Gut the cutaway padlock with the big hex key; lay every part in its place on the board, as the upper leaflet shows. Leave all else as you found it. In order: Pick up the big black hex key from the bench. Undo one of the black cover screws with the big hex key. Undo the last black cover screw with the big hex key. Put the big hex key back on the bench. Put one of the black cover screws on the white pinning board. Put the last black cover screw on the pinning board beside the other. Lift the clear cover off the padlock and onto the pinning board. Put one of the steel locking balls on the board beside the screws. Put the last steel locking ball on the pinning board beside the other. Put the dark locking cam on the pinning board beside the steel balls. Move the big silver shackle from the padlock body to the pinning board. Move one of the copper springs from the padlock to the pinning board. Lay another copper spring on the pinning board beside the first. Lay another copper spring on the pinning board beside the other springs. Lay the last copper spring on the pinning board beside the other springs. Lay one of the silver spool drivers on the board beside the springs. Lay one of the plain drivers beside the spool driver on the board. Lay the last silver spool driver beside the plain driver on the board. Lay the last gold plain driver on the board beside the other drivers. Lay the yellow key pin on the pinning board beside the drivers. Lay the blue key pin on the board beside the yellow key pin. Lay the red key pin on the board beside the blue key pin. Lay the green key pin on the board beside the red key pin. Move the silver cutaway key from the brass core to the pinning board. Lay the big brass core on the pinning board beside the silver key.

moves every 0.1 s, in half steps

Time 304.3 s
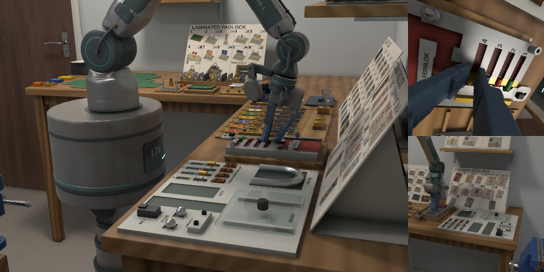C516 R539595556477597508408476532013e495461574

R502498499
R502496499
R502492499
R502490499
R504490499
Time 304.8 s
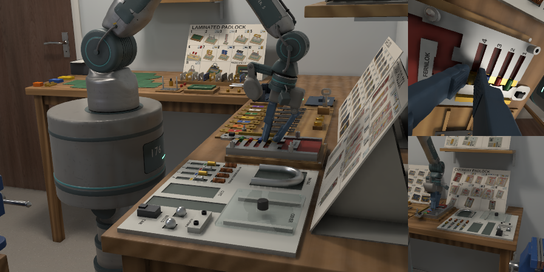C516 R539595556477597508408476531013e494460574

R506490498
R508492497
R508494497
R509496497499502496500
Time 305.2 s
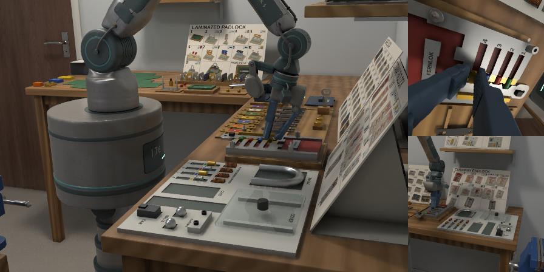C516 R540593556477597508408476531013e494460574

R511498496497502492500
R513500496495500485500
R509502497492500477500
R508502497492500475500
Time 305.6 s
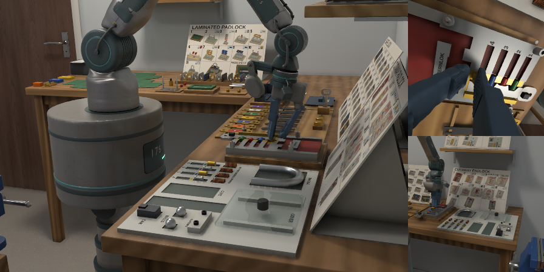C516 R543593555487599505406486533013e491457575

R506502498491500480500
R506502498494500487500
R504502499498500494500
R502502499
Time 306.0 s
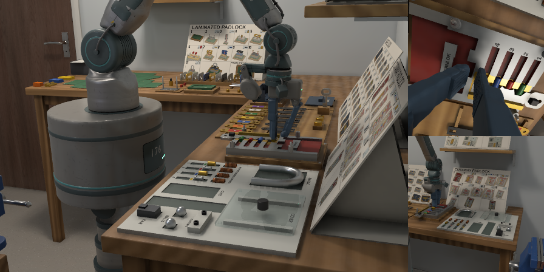C516 R545593554497600501406497533013e489455576

hold
hold
hold
R496498501
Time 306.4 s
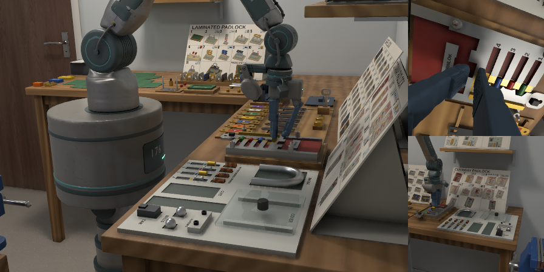C516 R545593554497600501406497533013e489455576

R494494502501500502500
R486492503506500517500
R480492504510500530500
R482502504511500532500
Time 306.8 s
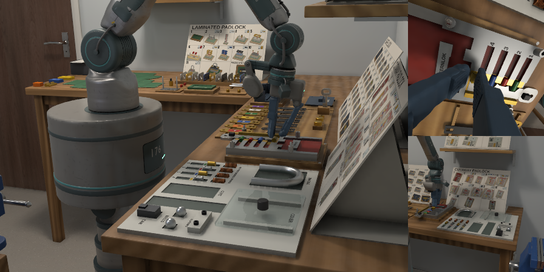C516 R543592555486599505407485532013e491457575

R484510503509500527500
R490516501506500517500
R494516502503500509500
R496508501
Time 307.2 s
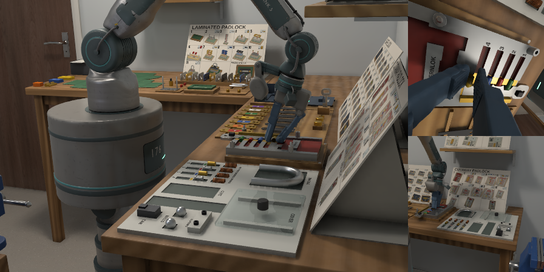C516 R541595555471595510410470531013e498464573

hold
R498498501
hold
hold
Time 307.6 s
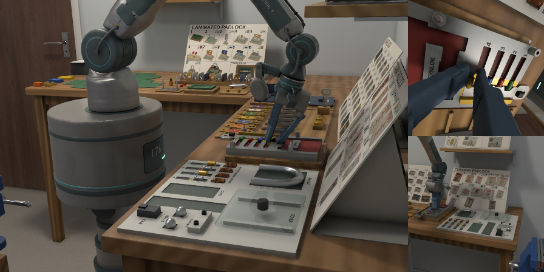C516 R541595555471595510410469531013e498464573

R502504499
R504508499
hold
hold
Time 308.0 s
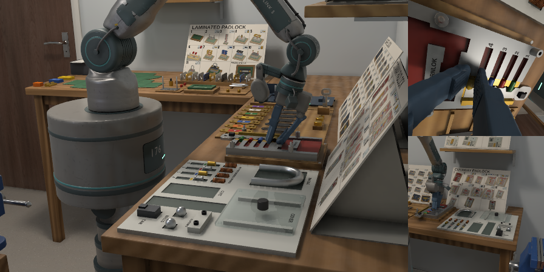C516 R541596555471595510410470531012e499465572

R500504500500500500497
hold
R500504500500500500497
hold
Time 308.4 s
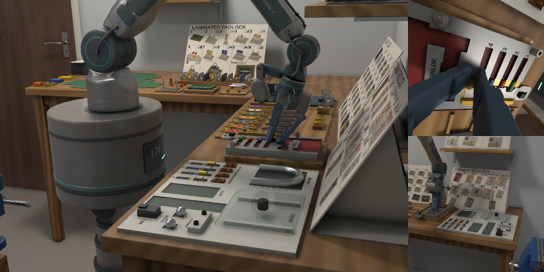C516 R541596555471595510410469531010e499465572

hold
hold
R500486500
R500472500
R498474501
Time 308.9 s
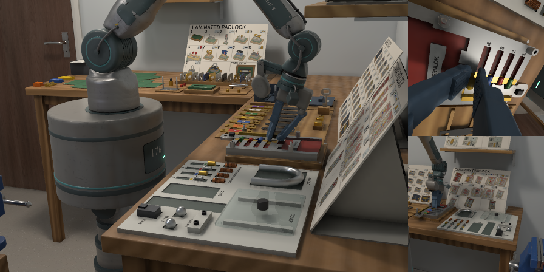C516 R542593555471595510410469531010e498463573

R496488501
hold
hold
R478484484500484500500
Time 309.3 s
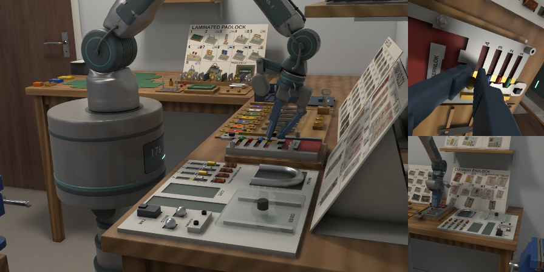C516 R541592554471595509410469530010e497463573

R453474467501466502500
R434480450501452504500
R422494438501444506500
R419500434501438506500
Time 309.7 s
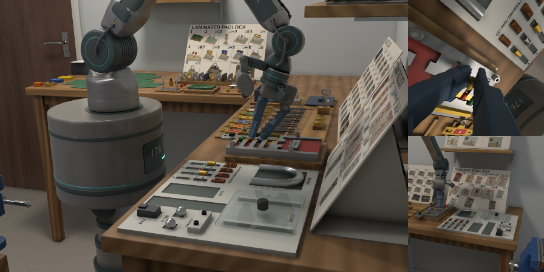C516 R526589543467594499406467494010e490458571

R419498433498436506500
R418498435495436505500
R418498434497436505500
R418500434495436507500
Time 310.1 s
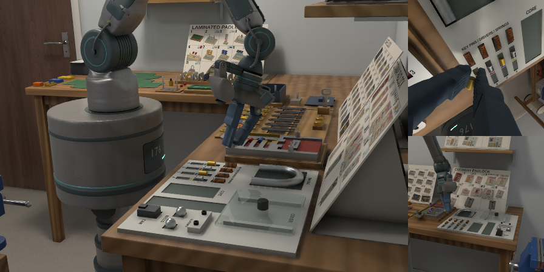C516 R509589528468593482420464451010e482452569

R420500433494438506500
R421498432494438505500
R420498434493436505500
R426506438493438504500
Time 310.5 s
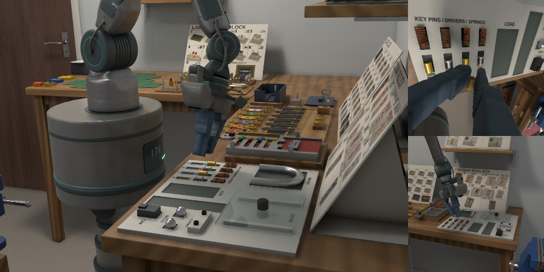C516 R492590513478592466453460422010e471448566

R437514447494444502500
R458534468496464500500
R482546488
R497534499
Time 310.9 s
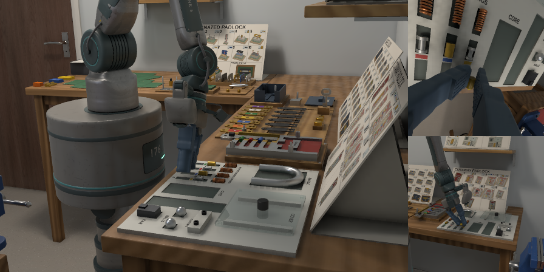C516 R484598507486591461470458414010e469450559

hold
hold
hold
R499504503
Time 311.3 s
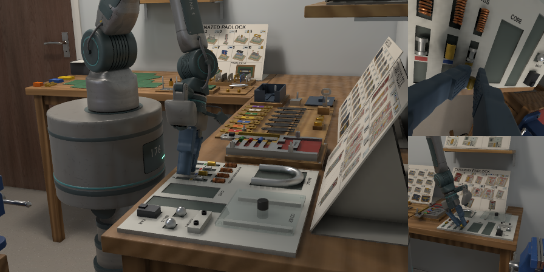C516 R484599507486591460470458414010e470451558

R501510504
hold
hold
hold
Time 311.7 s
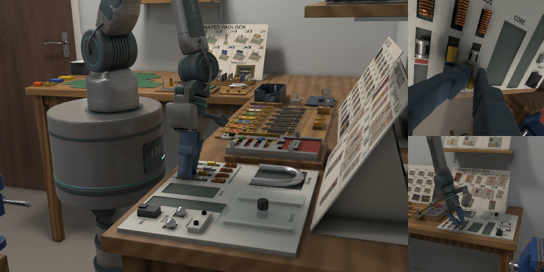C516 R485600508486591460470458414010e471452557

hold
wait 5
R499504504
R499508504
R499506503
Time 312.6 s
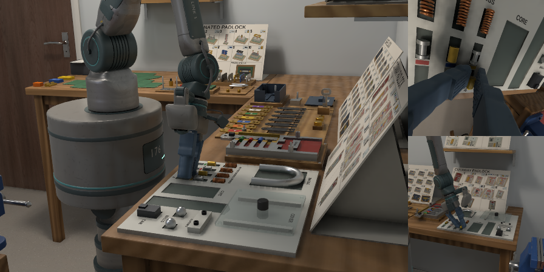C516 R485601508485591460470458414010e472452556

hold
hold
R497498503500500500503
hold
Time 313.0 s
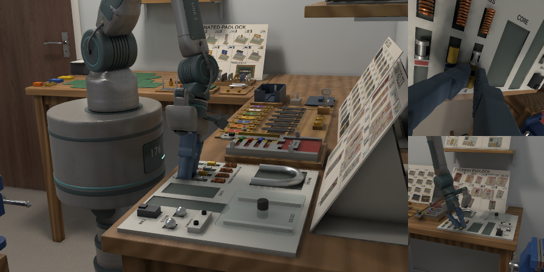C516 R485601508486591460470458414011e472453556

R499498503
hold
R499498503
R499486503
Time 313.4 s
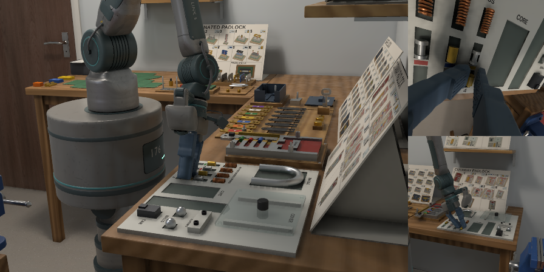C516 R485601508485591461470458414013e472452556

R499474503
R499478503
hold
hold
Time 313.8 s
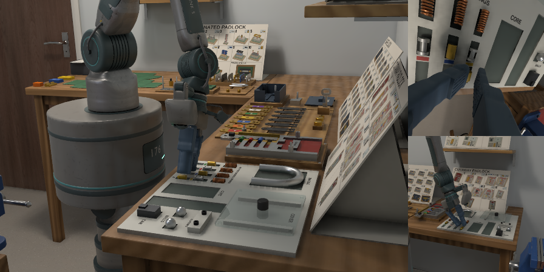C516 R485598508486591461470458414013e470450558

R502464506
R507434514499504498500
R526444540503530497500
R552474562508556497500
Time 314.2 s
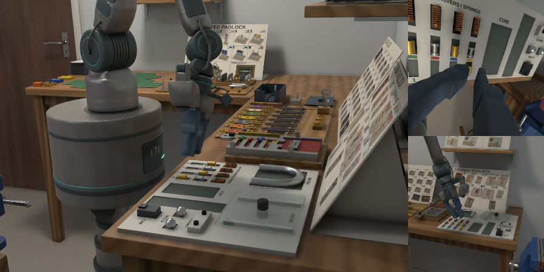C516 R489588513481591464457459419013e466445566

R567494575509568496500
R568500581509568495500
R566498583508568494500
R568498582507568493500
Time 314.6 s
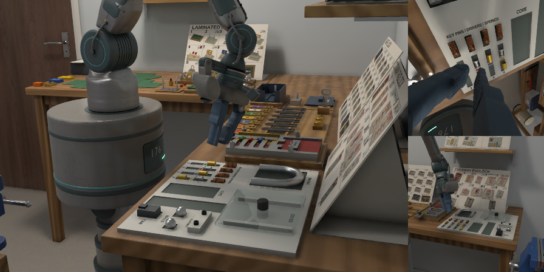C516 R504587530471594481421465450013e475448570

R567500580506568492500
R569498581505568491500
R569498580504568491500
R570498579503568490500
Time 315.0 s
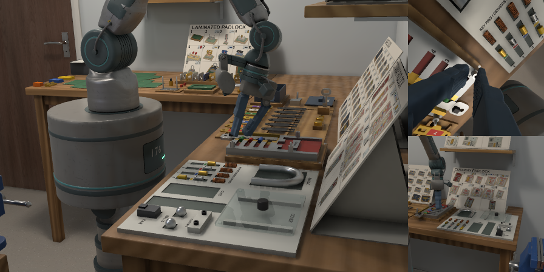C516 R519587547471596497404471494013e482451574

R570500576501570490500
R565506571502568490500
R542522547501544492500
R518534522501518496500
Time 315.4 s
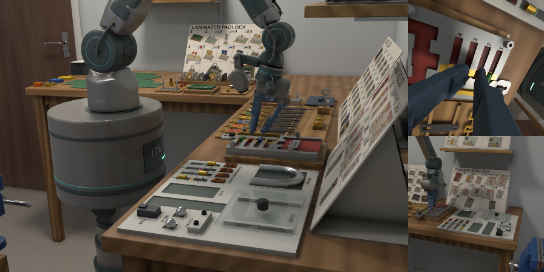C516 R531590559478597507408477531013e487453577

R505526509
hold
hold
hold
